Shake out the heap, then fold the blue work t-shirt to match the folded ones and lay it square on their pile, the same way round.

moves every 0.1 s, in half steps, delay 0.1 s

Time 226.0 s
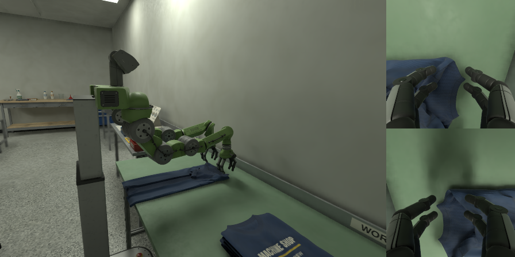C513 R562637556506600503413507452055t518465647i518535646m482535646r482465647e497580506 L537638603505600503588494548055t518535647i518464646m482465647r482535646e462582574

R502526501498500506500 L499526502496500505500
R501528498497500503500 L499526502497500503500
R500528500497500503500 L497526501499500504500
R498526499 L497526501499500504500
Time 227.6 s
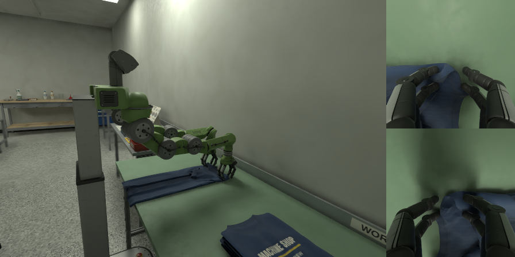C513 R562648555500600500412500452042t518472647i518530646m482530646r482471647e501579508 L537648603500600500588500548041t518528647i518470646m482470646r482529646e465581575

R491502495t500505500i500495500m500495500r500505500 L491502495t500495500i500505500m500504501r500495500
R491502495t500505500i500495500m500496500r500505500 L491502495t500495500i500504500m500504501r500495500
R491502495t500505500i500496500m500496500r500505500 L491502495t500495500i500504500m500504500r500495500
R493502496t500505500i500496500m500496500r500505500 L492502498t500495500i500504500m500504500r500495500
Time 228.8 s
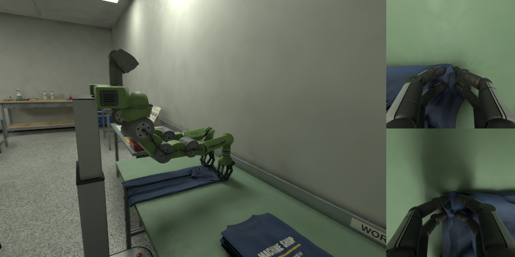C513 R558647553500600500412500452010t518490647i518515647m482516647r482487648e497582505 L533648601500600500588500548009t518509647i518485647m482484646r482513647e461586573

R491504495t500506499i500494500m500495500r500507499 L491504495t500495500i500505500m500504501r500494500
R491504495t500506500i500494500m500495500r500508499 L491504495t500494500i500506500m500505500r500493499
R491504495i500494500m500494500r500503499 L491504495t500493500i500506500m500505500r500492499
Rt500506499i500493499m500493499 L492504498t500493499i500507499m500506500r500492499
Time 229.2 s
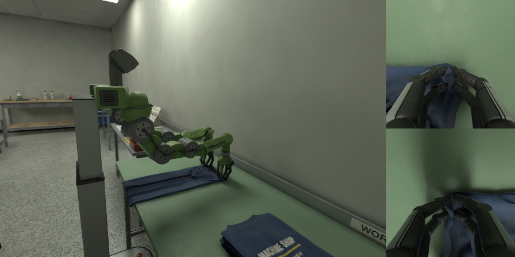C513 R557647553500600500412501452002t518494648i518512648m482514648r482489648e496583505 L532647600500600500588500548003t518506649i518488648m482488647r482509648e460587573

Rt500502499i500491499m500492499 Lt500497498i500503499m500506500r500492499
Ri500496498m500492499 Lm500507499r500491498
Rm500494499 Lt501493497i500507497m500505498r500493497
R497506497m500493499 Lt501479490i500526487m500524487r500473485
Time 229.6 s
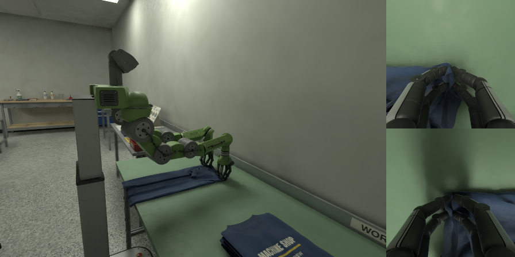C513 R557647553500600500412500452002t518493648i518511648m482507647r482488648e496583505 L532647600500600500588500548002t518506648i518488648m482489648r482508649e460587573

Lt500467480i500542472m500540472r500458468
Rt500503499m500495499 Lt500462471i500550459m500547460r500451456
Rt500517491i500476488m500479488r500524488 Li500550460m500547461
Rt500529481i500460473m500463472r500541473
Rt500536473i500451460m500455459r500550460
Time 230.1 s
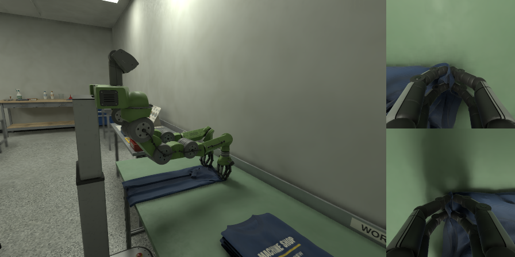C513 R557647553500600500412500452001t518495647i518511647m482505647r482488648e496583505 L532647601500600500588500548000t518504648i518488647m482491647r482507648e460587573

Ri500452461m500455460
Rr500549461
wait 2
R491482495501500496500 L491482495501500496500
R488460492505500491500 L486460491505500491500
R484446491506500489500 L482448490506500489500
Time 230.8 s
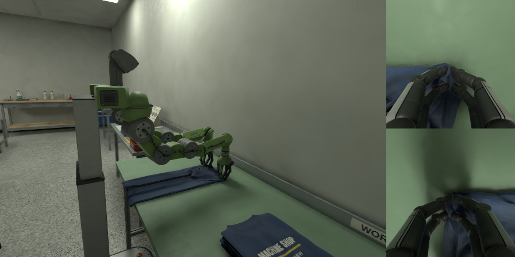C513 R556645553502600501412503452000t518495647i518511647m482504646r482488647e493585503 L532645600502600501588498548000t518504648i518488647m482491647r482507648e457590571

R481444488506500489500 L481446488506500489500
R480446490506500489500 L481446488506500487500
R480450490506500489500 L480450490506500487500
R480452490506500487500 L480452490506500489500
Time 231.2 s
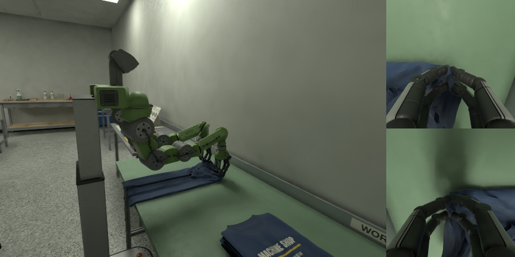C513 R553634551511599506413513452000t518495647i518511647m482504646r482488647e486587498 L528634598511599506587487547000t518504648i518488647m482491647r482507648e450593568

R478452489506500487500 L478452489506500489500
R475452486506500489500 L476452488508500488500
R473454485507500490500i500452462 L475454488508500488500
R473456485508500488500 L473454485506500487500
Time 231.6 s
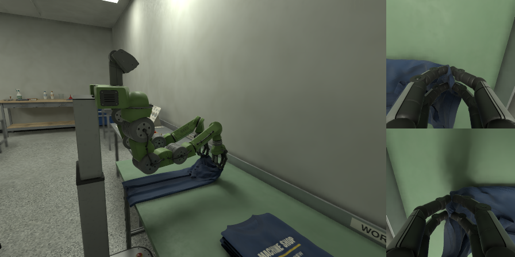C513 R549623548520597511415523453000t518495647i518511647m482504646r482488647e479589493 L524623596521597511585476546000t518504648i518488647m482491647r482507648e444595565

R473456485506500487500 L472456483506500489500
R472456483506500489500 L471458485506498489500
R469458484506500489500m500456461 L471458485508500488500
R467460483506500487500 L468458482508500488500
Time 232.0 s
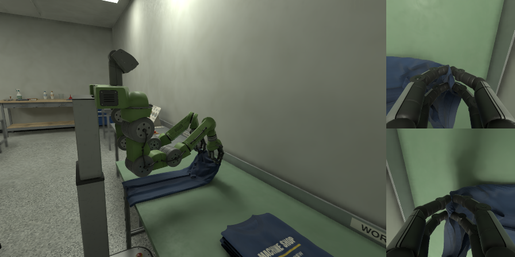C513 R543614545529594517417534455000t518495647i518511647m482504646r482488647e472590489 L518614593529594516582466546000t518504648i518488647m482491647r482507648e437596562

R469462484506500489500 L467462483506500489500
R481476488 L480476490
R493492496501500498500
hold
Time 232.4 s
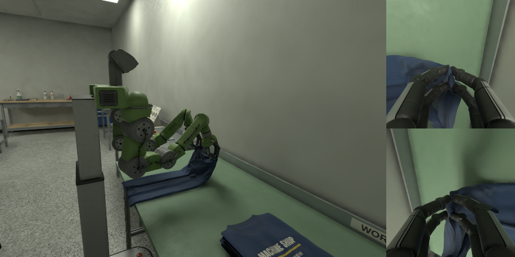C513 R538607542535592520420540456000t518495647i518511647m482504646r482488647e468591486 L513607590536591519580460544000t518504648i518488647m482491647r482507648e433597560

Le495494496
hold
hold
hold
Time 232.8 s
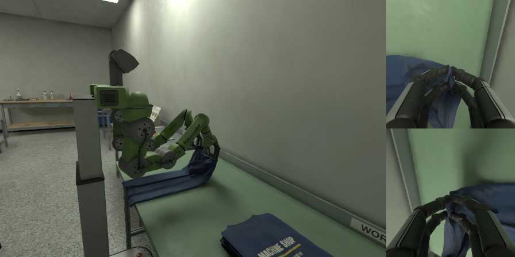C513 R539608543535592519420540456000t518495647i518511647m482504646r482488647e468591486 L514608590535592519580460544000t518504648i518488647m482491647r482507648e433596560

hold
hold
hold
hold
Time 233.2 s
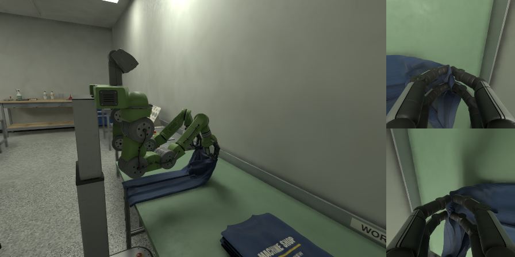C513 R538608543535592519420540456000t518495647i518511647m482504646r482488647e468591486 L514608590535592519580460544000t518504648i518488647m482491647r482507648e433596560

B498500500
B492500500
B482500500
B472500500
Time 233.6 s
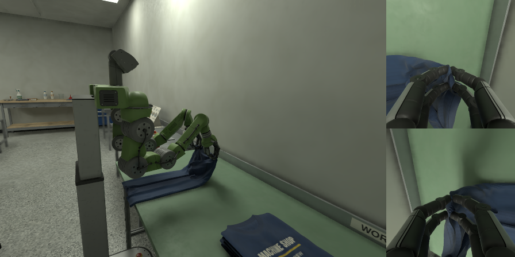C513 R537608542535592519420540456000t518495647i518511647m482504646r482488647e465591484 L513608589535592519581460544000t518504648i518488647m482491647r482507648e430596558

B463500500
B456500500
B449500500
B443500500
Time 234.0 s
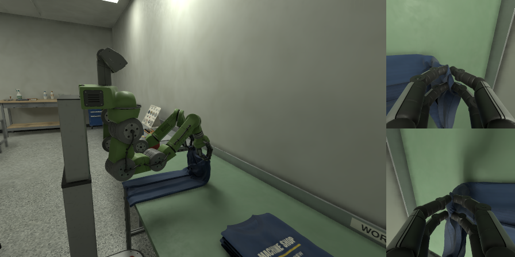C513 R522607533535591520420540456000t518495647i518511647m482504646r482488647e449591475 L497607581535592519580460544000t518504648i518488647m482491647r482507648e413596549

B439500500
B434500500
B432500500
B431500500
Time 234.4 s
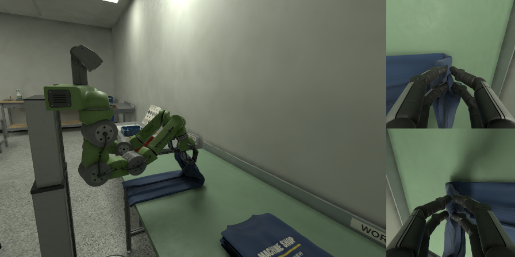C513 R498608520535592519420540456000t518495647i518511647m482504646r482488647e424591461 L473608568535592519581460544000t518504648i518488647m482491647r482507648e389596536

B432500500
B433500500
B436500500
B439500500
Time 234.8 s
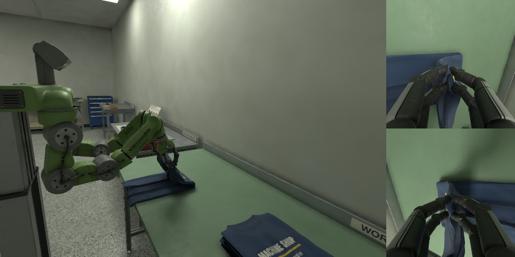C513 R472607506535591520420540456000t518495647i518511647m482504646r482488647e399591448 L447607553535592519580460544000t518504648i518488647m482491647r482507648e363596522

B444500500
B452500500
B459500500
B467500500
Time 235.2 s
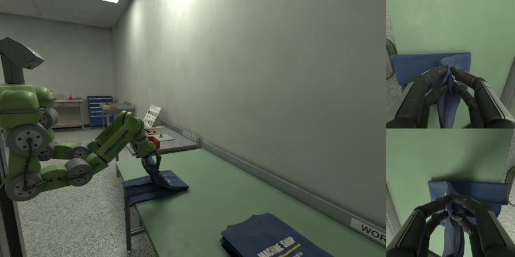C513 R451607494536591520420541456000t518495647i518511647m482504646r482488647e380591437 L426607542535592519580460544000t518504648i518488647m482491647r482507648e344596511

B475500500
B485500500
hold
hold
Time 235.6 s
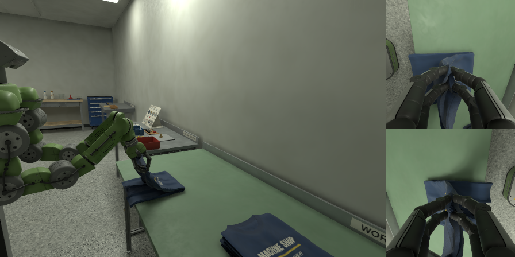C513 R443607490536591520420541456000t518495647i518511647m482504646r482488647e373591433 L418607537535592519580460544000t518504648i518488647m482491647r482507648e338596507

hold
hold
hold
hold
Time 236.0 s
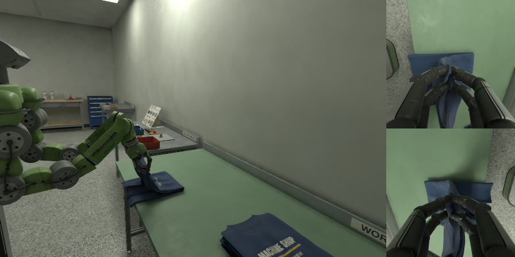C513 R444608490535592519420540456000t518495647i518511647m482504646r482488647e373591433 L420608538535592519581460544000t518504648i518488647m482491647r482507648e338596508

hold
hold
hold
hold
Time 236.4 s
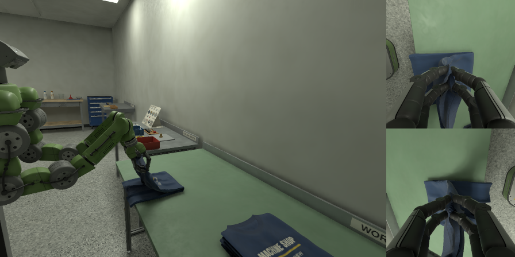C513 R443608490535592520420540456000t518495647i518511647m482504646r482488647e373591433 L419608537535592519580460544000t518504648i518488647m482491647r482507648e338596507

hold
hold
hold
R489514494504500493500 L489514494504500493500
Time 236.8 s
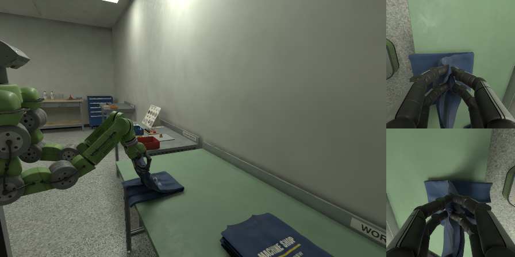C513 R443608490535592520420540456000t518495647i518511647m482504646r482488647e373591433 L419608538535592519580460544000t518504648i518488647m482491647r482507648e338596507

R482530490506500487500 L482530490509500486500
R477538486507500483500 L477536486509500484500
R477534486509500484500 L476534488509500484500m500546462
R479536487509500484500 L478536489509500484500r500451457
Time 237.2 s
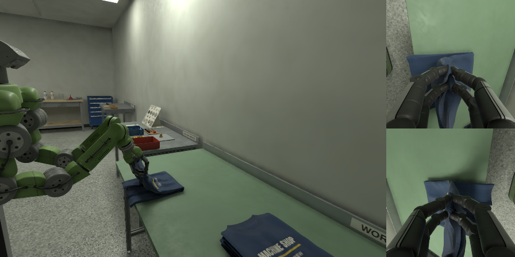C513 R440614488544587524424550458000t518495647i518511647m482504646r482488647e365601427 L416614536543587524576450542000t518504648i518488647m482491646r482507648e328607504

R480536490509500484500 L480536490507500483500
R480538490507500483500 L480536490507500483500
R481536488507500483500 L478536489509500484500
R481536488509500486500 L478536489509500486500
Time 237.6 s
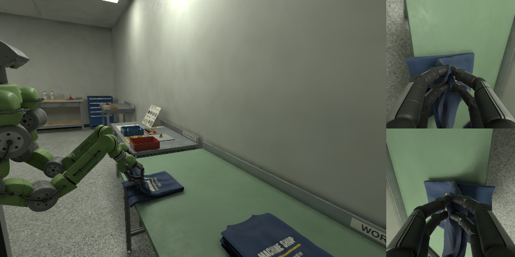C513 R437622486554579529431561462000t518495647i518511646m482504646r482488647e355610418 L412621534553579529570439538000t518504648i518488647m482491646r482507648e315617500

R480536490509500486500 L480536490509500486500
R480538490507500485500 L480538490509500486500i500549461
R482538490506500487500 L480538490507500485500
R482538490508500488500 L482538490506500487500
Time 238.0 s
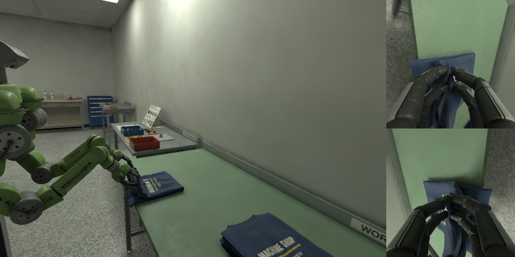C513 R433630484561572533437570465000t518495647i518511646m482504646r482488647e347616409 L408629532561571534563430534000t518504648i518488647m482491646r482507648e302622496

R482536490509500486500 L482538490508500488500
R482538490507500485500 L482538490509500486500
R482538490506500487500 L480538490507500485500
R482538490508500488500 L482536490506500487500
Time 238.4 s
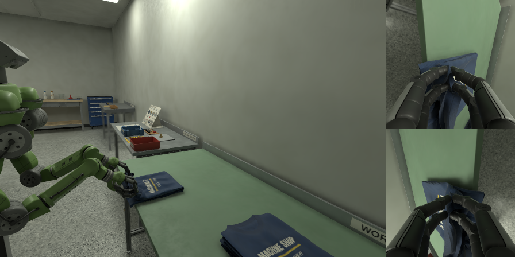C513 R430638482568563537444577469000t518495647i518510646m482504646r482488647e340619400 L405638530568563538555423530000t518504648i518489647m482491646r482507648e289625494

R484534491508500488500 L484534491506500487500
R491522495 L489522494
R496506499501500496500
L500502500
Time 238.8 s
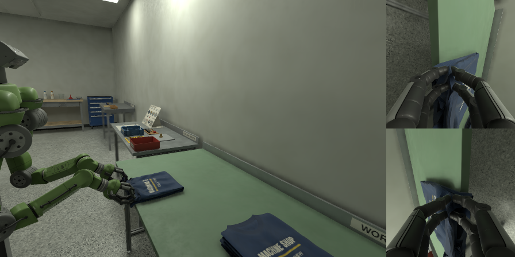C513 R427643481572557539450582473000t518495647i518510646m482504646r482488647e337620395 L402643528572557540550418528000t518504648i518489647m482491646r482507648e283625493

hold
hold
hold
R501500498
R503500499
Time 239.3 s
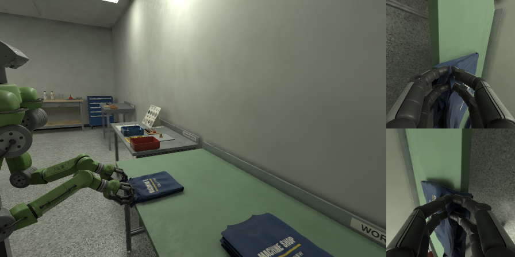C513 R427643481572557539450582473000t518495647i518510646m482504646r482488647e337620395 L402643528572557539550418528000t518504648i518489647m482491646r482507648e283625493

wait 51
Rt501530479i500458470m500462469r500544468 Lt500468477i500544468m500541469r500456464
Rt501511491i500478487m500483488r500524486 Lt500488490i500523486m500520487r500478484
Rt501489498i500504498m500510499r500498497 Lt500511498i500497498m500494499r500507497
Rt500483500i500513501m500519501r500489500 Lt500518499i500488500m500486501r500515499
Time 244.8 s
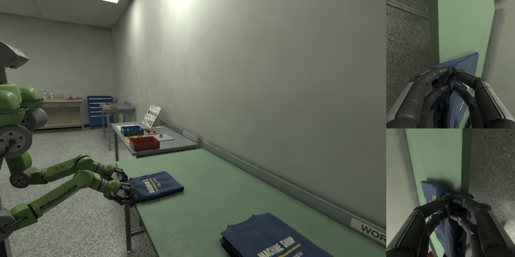C513 R427643481572557539450582473001t518492646i518509645m482505645r482489647e337620395 L402643528572557539550418528000t518506647i518490646m482492645r482508647e283625493

Rt500483501i500517502m500521502r500486501 Lt501519500i500484501m500483502r500517500
Rt500490501i500512502m500514501 Lt500511501i500488502
Rt500498500i500504500m500504500r500496500 Lt500502501i500496501m500495501r500505501
Lr500500501
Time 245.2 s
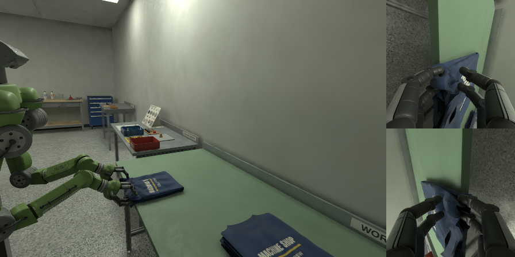C513 R427643481572557539450582473032t518475646i518524646m482524646r482476647e337620395 L402643528572557540550418528033t518525646i518476646m482477646r482524646e283625493

Ri500499500r500501500 Lt500498500i500501500r500499500
Rt500501500
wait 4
L500500500
L502500501
hold
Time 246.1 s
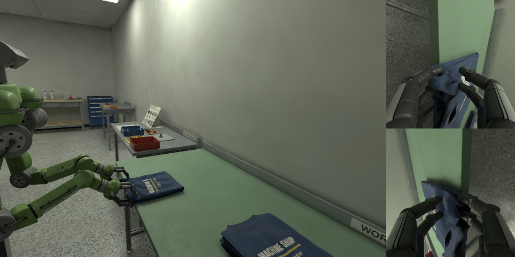C513 R427643481572557539450582473030t518477646i518523646m482523646r482477647e337620395 L402643529572557540550418528030t518523647i518477647m482477647r482523646e283625493

Lm500501500
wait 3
R489498494501500498500t500498500i500502500m500501500r500498500 L488496492503500497500t500501500i500499500m500498500r500501500
R478494489502500494500t500493500i500508500m500507500r500493500 L477494486504500493500t500507500i500494500m500492500r500506500
R475494486504498493500t500487500i500513500m500512500r500487500 L473494485504500493500t500512500i500488500m500486500r500512500
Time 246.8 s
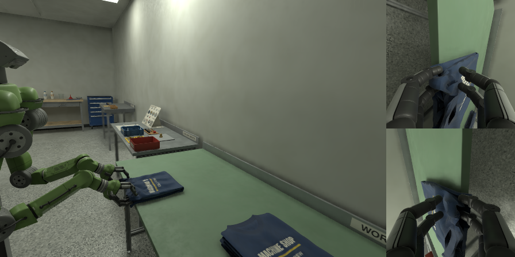C513 R426643480573556539451583473032t518476646i518524646m482524646r482476647e336619393 L401643528572556540549417527031t518524647i518476647m482477647r482524646e280625494

R475492486504500493500t500484500i500516500m500516500r500484500 L475492486504500493500t500516500i500484500m500484500r500516500
R475494488504500495500t500487500i500513500m500514500r500486500 L475494488504500493500t500513500i500486500m500486500r500514500
R476494488504500495500 L475496488504500493500
R479494487504500493500i500504500 L477494486504500493500
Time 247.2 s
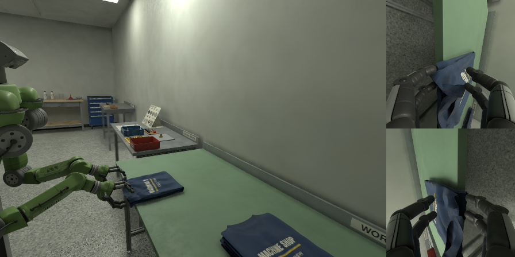C513 R421641477575552541455586475066t518459646i518540647m482541646r482459647e333618386 L395642525575551542545414524065t518541647i518460647m482460647r482540647e272623494

R477494486502500492500 L477494486504500493500r500502500
R476494488502500492500 L476494488504500493500
R477494486504500493500 L476494488504500493500
R477494486504500493500 L477494486504500493500
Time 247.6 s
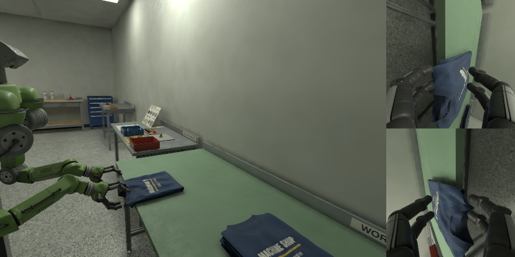C513 R416640475578546543460589477069t518457646i518542647m482543646r482457647e332616379 L390640522578546543540411522069t518542647i518458647m482457647r482543647e265620497

R478494489504500495500 L479494487502500492500
R487496494 L487498494
R497500497501500498500 L496498499
hold
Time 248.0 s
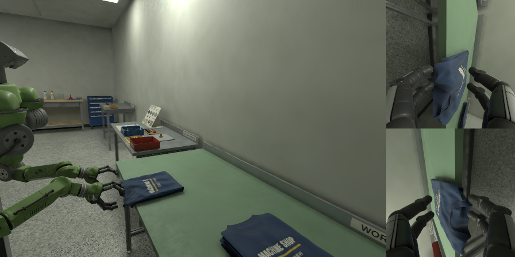C513 R412639472579543544462590479069t518457646i518542647m482543646r482457647e332615375 L387639520579542544537409520069t518542647i518458647m482457647r482543647e261619499

hold
hold
hold
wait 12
R499506502501500496500t500495500i500506500m500505500r500495500 L501506498503500497500t500506500i500494500m500495500r500506500
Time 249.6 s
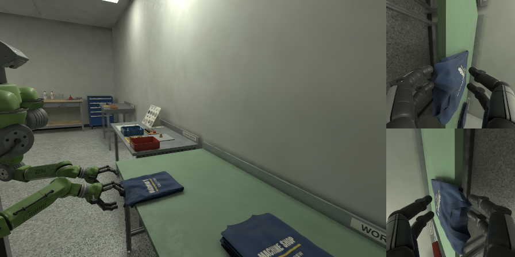C513 R413639472579543544463590479069t518457646i518542647m482543646r482457647e332615375 L387639520579542544537409520069t518542647i518458647m482457647r482543647e261619499

R497512503504500493500t500489500i500511500m500511500r500489500 L502514494504502493500t500511500i500489500m500489500r500511500
R496514505505500491500t500485500i500516500m500516500r500484500 L502516492505502491500t500516500i500484500m500484500r500516500
R498514506505500491500t500483500i500517500m500517500r500483500 L502516494505500491500t500517500i500483500m500483500r500517500
R498516506505500491500t500482500i500518500m500518500r500482500 L500516494505500491500t500518500i500482500m500482500r500518500
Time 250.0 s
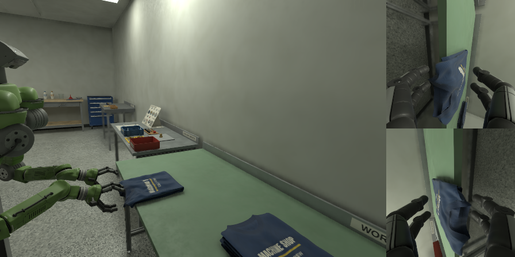C513 R412641473581537545468593482096t518444647i518556647m482556647r482444647e334616373 L387642519582537545532407517096t518557647i518444647m482444647r482556647e260619501

R497516503505500491500t500487501i500515500m500515500r500485500 L502514494505500491500t500515499i500485499m500485499r500515499
R496516505506498489500t500493500r500491499 L502516494505500491500
R496516505506498489500t500497500 L502516494505500491500r500504500
R498514506505500491500i500501500 L504514495505500491500
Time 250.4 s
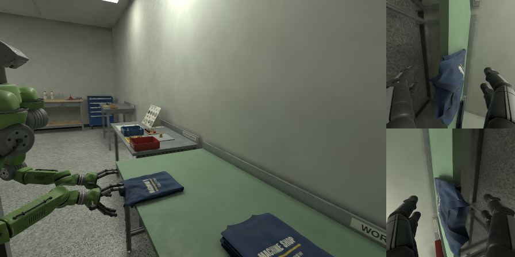C513 R412645474583529547475596485126t518428647i518574647m482574646r482427647e335618373 L388645518584529546526404514126t518574646i518427646m482427646r482573646e260620504

R501514504504500493500 L505514497504500493500
R504514508504500493500 L506514500504500493500
R506514508504500495500 L511512499502500492500
R508512509504500495500 L511512499502500494500
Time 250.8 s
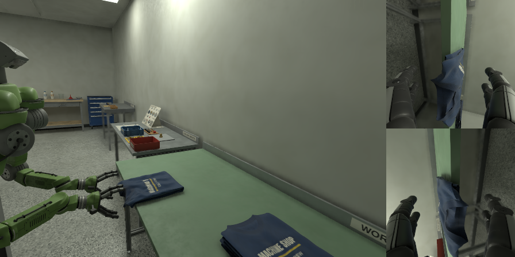C513 R412648476585523548480597489126t518426647i518574647m482574647r482426646e336620374 L389648517585523547520403511126t518575646i518427646m482426646r482574647e262622504

R508510507502500494500 L512510502504500495500
R508510507502500494500 L511510504504500495500
R508510507504500495500 L511510504502502494500
hold
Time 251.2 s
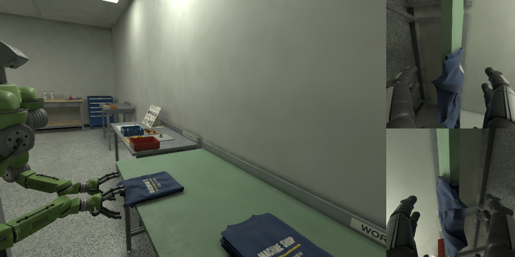C513 R414650478586518548484598491126t518426647i518574647m482574647r482426646e336622377 L392650518586518547516402508126t518575646i518427646m482426646r482574647e264623502

L502500501500500500500
R500498500
hold
R500500500
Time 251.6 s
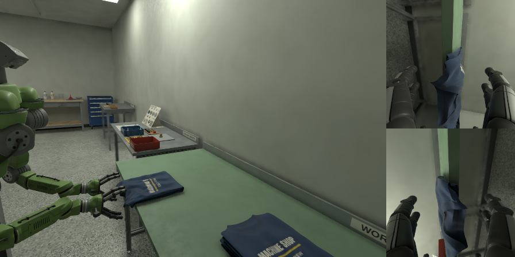C513 R414650478586517548485598492126t518426647i518574647m482574647r482426646e336622377 L392650518586517547515402508126t518575646i518427646m482426646r482574647e264623502

L500500500
R507500504 L507500504
R522500511 L521500513
R533500517 L532498518
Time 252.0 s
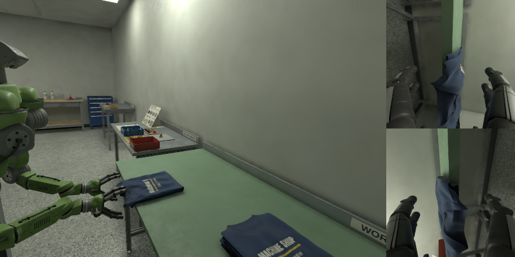C513 R417650479586517548485599492126t518426647i518574647m482574647r482426646e336623379 L395650519587517547515402508126t518575646i518427646m482426646r482574647e266624501

R534502517 L534500519
R534500517500502500500 L534500517500498500500
R533500517 L532500518
R525500514 L525498514
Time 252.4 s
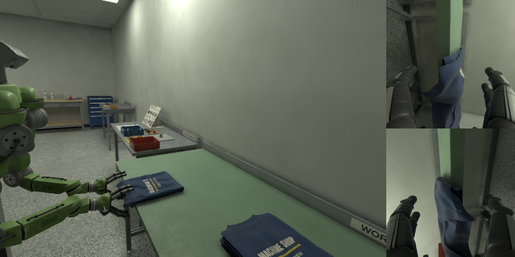C513 R424650483586517547485599492126t518426647i518574647m482574647r482426646e335625386 L402650523586517548515401508126t518575646i518427646m482426646r482574647e273627497

R511502506 L511500506
hold
hold
R498498499
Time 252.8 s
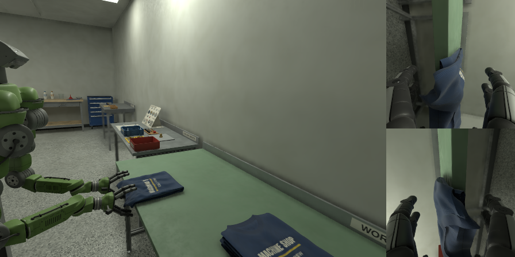C513 R426651484586517547485598492126t518426647i518574647m482574647r482426646e336625388 L404650524586517548515402508126t518575646i518427646m482426646r482574647e274627497

Rt500505500i500494500m500494500r500506500 Lt500493500i500506500m500506500r500494500
Rt500511500i500489500m500489500r500512500 Lt500487500i500512500m500512500r500488500
Rt500511500i500489500m500488500r500512500 Lt500488500i500512500m500512500r500489500
Rt500509500i500490500m500489500r500512500 Lt500491500i500512500m500512500r500490499
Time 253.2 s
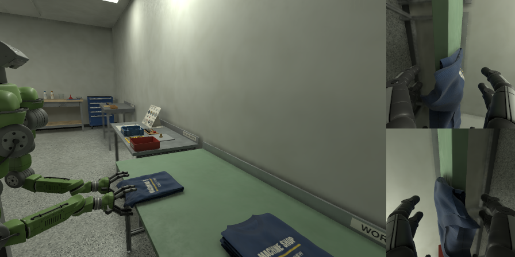C513 R426651484586517547485598492111t518436647i518564647m482563647r482437647e336625388 L404650524586517548515402508109t518563646i518438647m482438647r482563647e274627497

Rt500506500i500489500m500489500r500512500 Lt500494500i500512500m500512500r500489499
Rt500505500i500489500m500489500r500512500 Lt500495500i500512500m500512500r500489500
Rt500505499i500490499m500489500r500512500 Lt500495500i500512500m500512500r500488500
Rt500507499i500489500m500489500r500512500 Lt500493500i500511500m500512500r500487500
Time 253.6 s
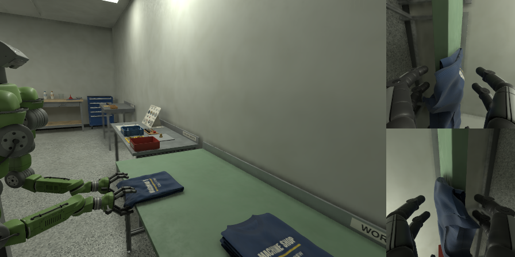C513 R426651484586517547485598492090t518444647i518551647m482550647r482452647e336625388 L404650524586517548515402508087t518555647i518452647m482452647r482550647e274627497

Rt500508500i500489500m500490500r500505500 Lt500492500i500505500m500505500r500490500
Rt500509500i500495500m500495500r500505500 Lt500491500i500505500m500505500r500495500
Rt500509500i500496500m500497500 Lt500491500r500498500
Rt500498500m500498500r500502500 Lt500499500i500507499m500507499r500493499
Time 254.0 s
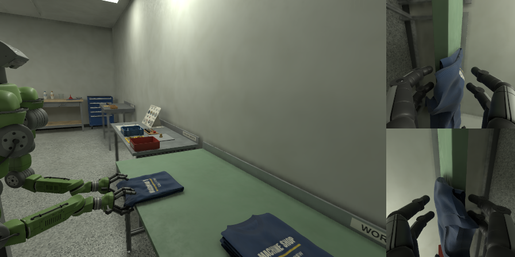C513 R426651484586517547485598492071t518455647i518542647m482542647r482459647e336625388 L404650524586517548515402508069t518544647i518459647m482459647r482541647e274627497

Rt500506500i500483498m500483498r500516498 Lt500486499i500526495m500526495r500473495
Rt500502500i500499500m500499500r500501500 Lt500497500i500499500m500499500r500501500
Rt500504500r500497500 Lr500508501
Rt500502500
